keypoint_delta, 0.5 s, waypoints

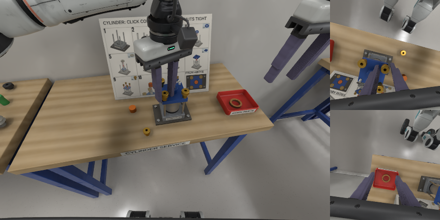R 326 227 313, 0 100 0, -98 0 -18, 62. L -1 286 300, -1 100 0, -83 -1 -55, 33. Base. Head 0 50. Camera 426, 0 77 64, 100 0 0

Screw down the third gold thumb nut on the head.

R500500500 L500500501555500476445500521 B500500500
